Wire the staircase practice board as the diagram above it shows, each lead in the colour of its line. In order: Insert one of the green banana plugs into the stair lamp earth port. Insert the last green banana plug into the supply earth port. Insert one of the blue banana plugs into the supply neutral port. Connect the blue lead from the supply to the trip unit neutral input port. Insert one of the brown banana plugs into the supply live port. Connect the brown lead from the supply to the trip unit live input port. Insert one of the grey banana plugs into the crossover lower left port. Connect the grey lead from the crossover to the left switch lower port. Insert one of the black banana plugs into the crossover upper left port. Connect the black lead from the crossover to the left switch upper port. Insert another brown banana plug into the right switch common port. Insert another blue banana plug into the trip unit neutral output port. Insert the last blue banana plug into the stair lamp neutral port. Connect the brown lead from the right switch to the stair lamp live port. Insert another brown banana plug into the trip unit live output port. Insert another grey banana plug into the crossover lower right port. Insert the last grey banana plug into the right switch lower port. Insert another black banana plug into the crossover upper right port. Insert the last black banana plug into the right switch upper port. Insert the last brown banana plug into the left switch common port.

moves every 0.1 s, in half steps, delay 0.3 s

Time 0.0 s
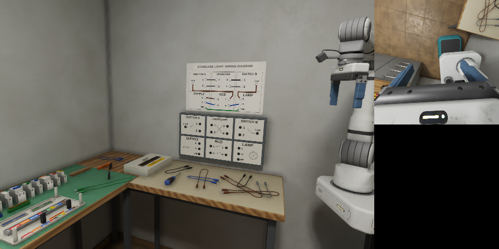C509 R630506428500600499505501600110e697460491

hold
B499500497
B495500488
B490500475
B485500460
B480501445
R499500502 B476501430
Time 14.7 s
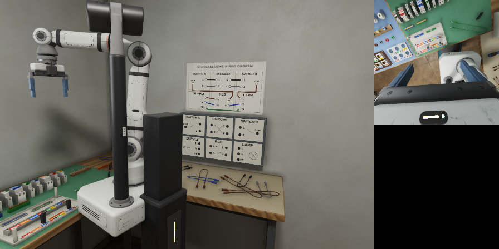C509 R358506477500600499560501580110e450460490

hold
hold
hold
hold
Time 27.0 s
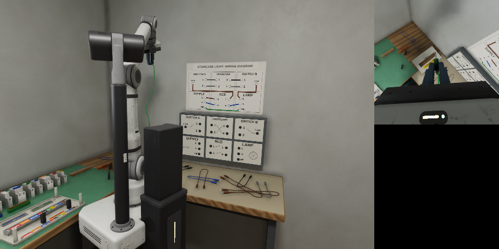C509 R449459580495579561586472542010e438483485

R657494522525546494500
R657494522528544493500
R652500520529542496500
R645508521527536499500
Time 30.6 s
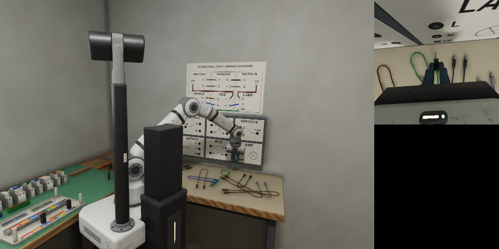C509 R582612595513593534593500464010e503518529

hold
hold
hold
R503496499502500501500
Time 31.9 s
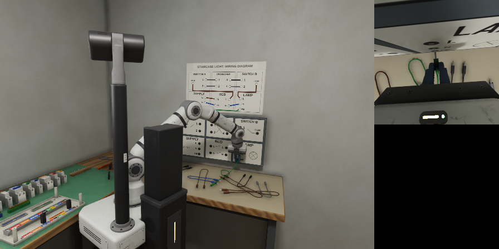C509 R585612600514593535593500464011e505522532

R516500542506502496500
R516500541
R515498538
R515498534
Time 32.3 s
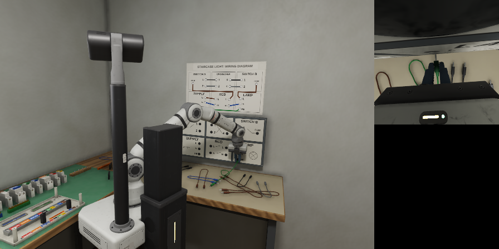C509 R586612601512594532593500464012e507525534

hold
hold
R509500524
hold
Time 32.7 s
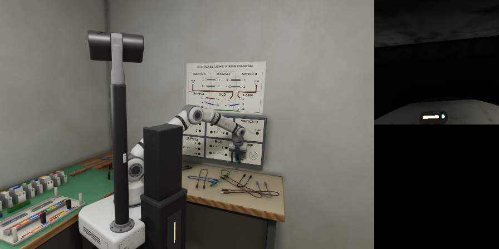C509 R587612605512594533593501464011e508528536

hold
R511500525
R512500527
R513500530
R512500532
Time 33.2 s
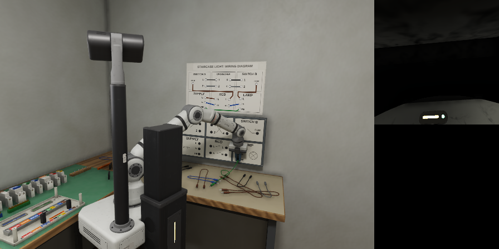C509 R587612605513593534593501464011e508528535

hold
R512498532
hold
hold
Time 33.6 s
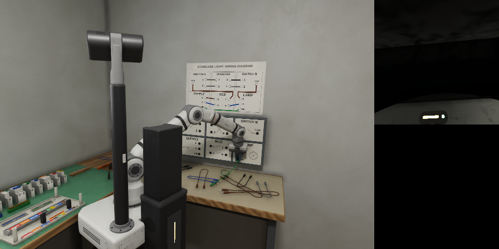C509 R588612605513593535593500464011e508528535

R502504505499500502500
R502504505497500501500
hold
hold
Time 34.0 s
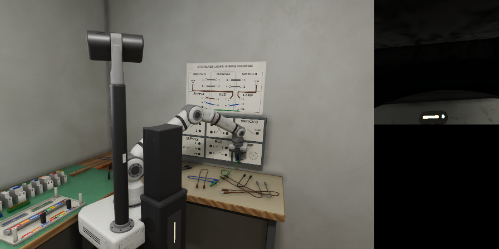C509 R588612605513593535593500464011e508528535

hold
hold
R501504503
R499504497
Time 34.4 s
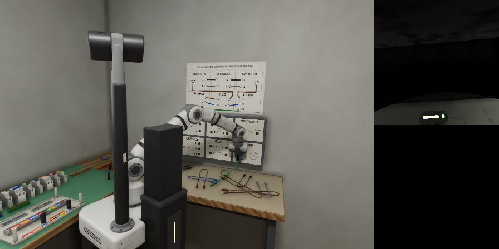C509 R588612605513593535593500464011e507527535

R494504489
R490500478
R488496473
R487500470
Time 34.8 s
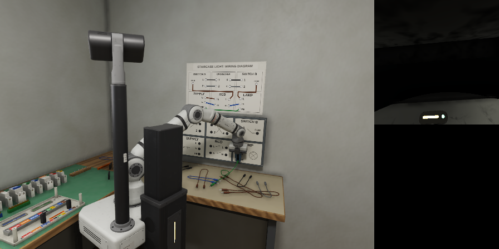C509 R587613605513593534593500464011e507527535

R489506471
R490512473
R492522479
R494532484
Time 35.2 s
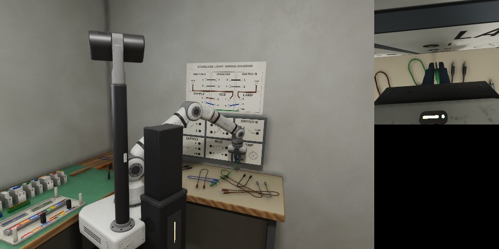C509 R585613599513593534593500464011e506523532

R495538487499500502500
R496538489
R497536492
R497530492
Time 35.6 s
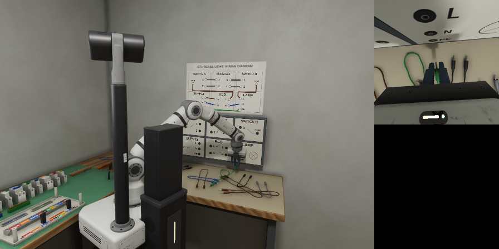C509 R584617595513593534593500464011e506521530

R499522493
R498514495
hold
hold
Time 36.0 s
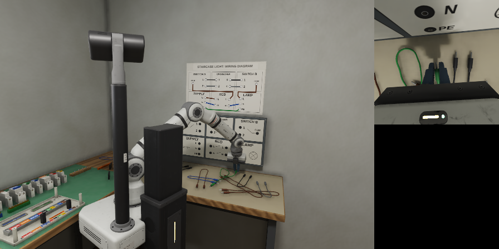C509 R583626593512593534593501464011e507524530

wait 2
R500500500
R500504500
R500508500
R499510502
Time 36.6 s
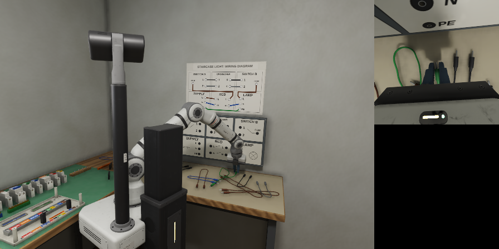C509 R583627592512593534593501464011e508524530

R499510502
R500510500
R500508500
R500508500
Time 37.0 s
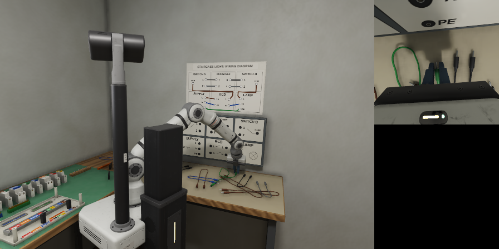C509 R583628592512593534593501464011e508525531

R498508499
R500506500
R500504500
R500504500
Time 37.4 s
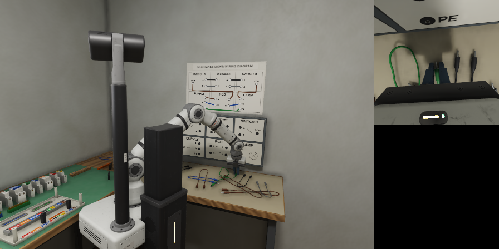C509 R583630592512593534593501464011e509526531

R500504500
R500504500
R500506500
R500500500
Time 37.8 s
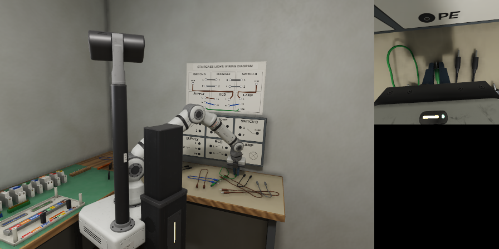C509 R583632592512593534593501464011e509526531

hold
hold
hold
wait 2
R500500500500500500511
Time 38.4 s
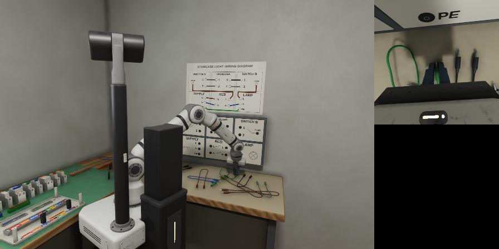C509 R583632592512593534593501464011e509526531

hold
R498500495502498501500
R494500489503498499500
R492498483503498497500
R491498481503496497500
R493500481503496497500
R495500487503498497500
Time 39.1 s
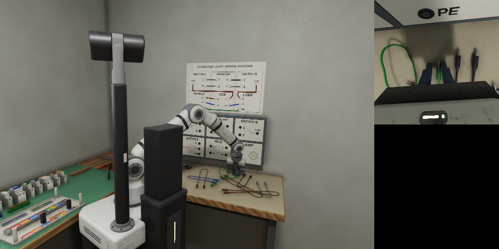C509 R583632591512593535594501465022e509526530

R497500492
R499500497
hold
hold
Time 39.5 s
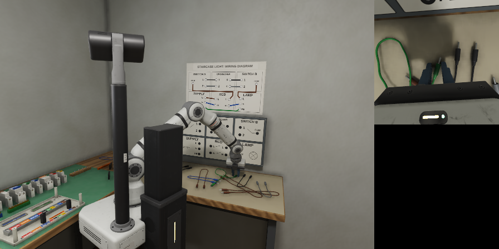C509 R581632587513592538594500467022e508523528

hold
hold
hold
R498500499502506501500
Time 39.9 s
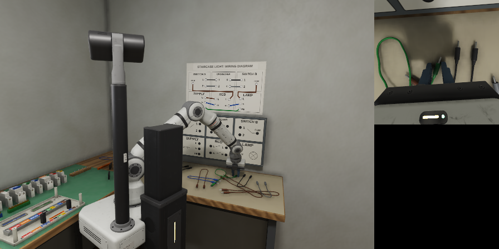C509 R581632587514592538594500467022e508523527

R497500497502514501500
R496500494501522498500
R496500494501528498500
R497500497503526499500
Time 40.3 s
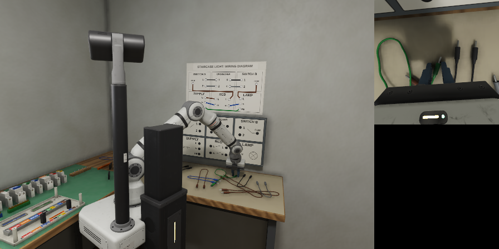C509 R581632587514591538593501463022e508522527

R499502497503518499500
hold
R498500499500502500500
hold
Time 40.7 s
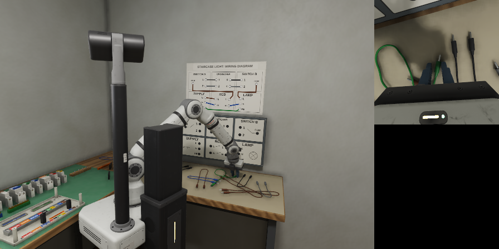C509 R581632586522591536585500447022e506520527

R500500500500500500478
hold
hold
hold
hold
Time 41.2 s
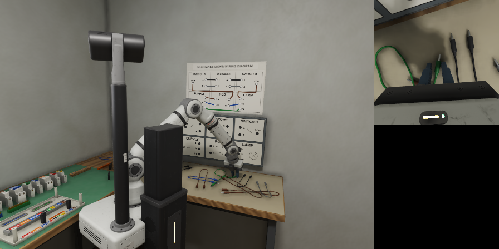C509 R580632586523590536584500445021e505519527

hold
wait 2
R499494502
R499486502
R501470503500498500500
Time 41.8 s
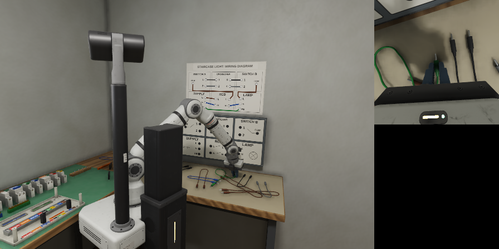C509 R580632585523590536584500445011e505519527

R502456505500494500500
R503446512499488502500
R504442520499482502500
R510444527500478500500
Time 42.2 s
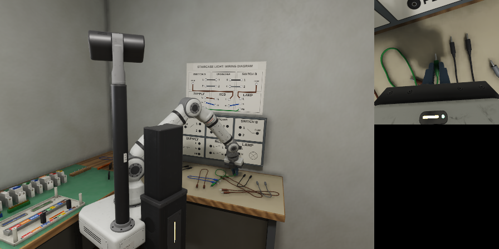C509 R581627586523590536584500446011e504518527

R512452532501478498500
R513466535500486500500
R512478532500492500500
R509488524
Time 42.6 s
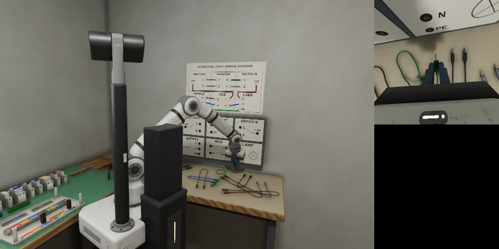C509 R582615591517591539591500458010e502516526

R507494514
R503498508
hold
hold
